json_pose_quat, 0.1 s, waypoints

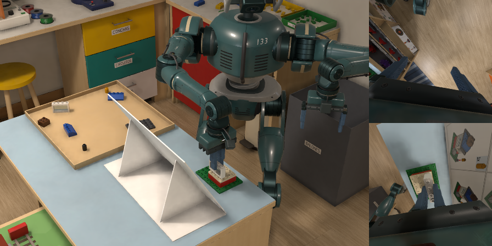R 585 -35 76, -1 1 -100, 71 -70 -1, 14. L 393 282 131, 0 0 -100, 0 100 0, 110. Base. Camera 1854 100 1079, -82 -15 -55, -18 98 0
{"right": {"position": [0.585, -0.035, 0.076], "rotation": [0.006, -0.923, -0.385, 0.003], "gripper": 0.014}, "left": {"position": [0.393, 0.282, 0.131], "rotation": [0.000, -0.001, 1.000, 0.000], "gripper": 0.110}, "base": [0.000, 0.000, 0.000]}

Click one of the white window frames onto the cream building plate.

{"right": {"position": [0.585, -0.037, 0.074], "gripper": 0.000}, "left": {"position": [0.393, 0.282, 0.132]}}
